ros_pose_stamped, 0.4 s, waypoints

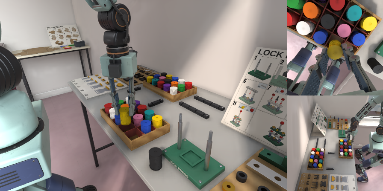R 334 48 890, 0 0 -100, 78 -63 0, 36. Base. Camera 168 -449 1184, 39 81 -43, 89 -46 -5
pose: {position: {x: 0.3345, y: 0.0476, z: 0.8903}, orientation: {x: -0.902, y: -0.432, z: 0.002, w: 0.001}}
gripper: {position: 0.0355}
base: {forward: 0.0000, left: 0.0000, turn_left: 0.000}

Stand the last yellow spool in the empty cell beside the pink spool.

pose: {position: {x: 0.3347, y: 0.0470, z: 0.8448}, orientation: {x: -0.902, y: -0.432, z: 0.001, w: 0.001}}
gripper: {position: 0.0312}
base: {forward: -0.0001, left: 0.0001, turn_left: 0.000}
